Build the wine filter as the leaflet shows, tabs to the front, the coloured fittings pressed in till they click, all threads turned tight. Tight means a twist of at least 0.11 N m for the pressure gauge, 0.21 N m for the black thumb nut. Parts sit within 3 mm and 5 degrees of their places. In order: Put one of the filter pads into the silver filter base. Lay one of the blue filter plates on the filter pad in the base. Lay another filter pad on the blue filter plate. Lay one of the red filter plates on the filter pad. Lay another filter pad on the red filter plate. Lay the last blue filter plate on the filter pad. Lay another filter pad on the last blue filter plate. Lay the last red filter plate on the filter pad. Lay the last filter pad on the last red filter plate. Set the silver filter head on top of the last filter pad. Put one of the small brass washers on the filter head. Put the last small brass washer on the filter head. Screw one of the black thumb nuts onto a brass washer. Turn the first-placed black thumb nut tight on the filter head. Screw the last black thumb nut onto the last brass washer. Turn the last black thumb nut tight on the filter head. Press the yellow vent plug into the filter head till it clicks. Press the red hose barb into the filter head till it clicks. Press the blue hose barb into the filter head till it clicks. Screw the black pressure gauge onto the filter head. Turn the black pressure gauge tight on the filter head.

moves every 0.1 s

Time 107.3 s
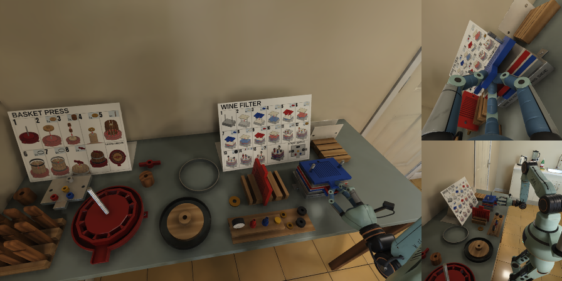C543 R618652353481501598502600499007t500484647i506506644m492506644e624565296 E491544

hold
hold
Rt500511495i497495498m502495499
Rt500499500i499500500m501500500
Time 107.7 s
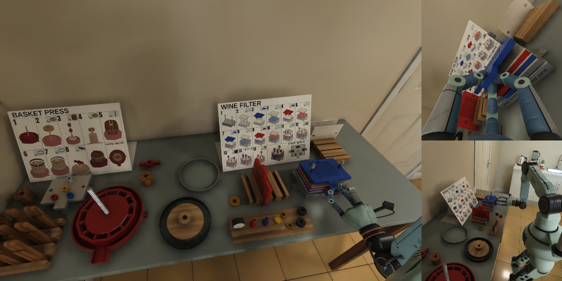C543 R618652353481501598502600499008t500483647i506507644m492506644e624564297 E491544

Rt500498500i502501500m498501500
R500500500t500496500i504502500m496502500
Rt500494500i510504501m492504501
Rt500495499i513504502m489504502
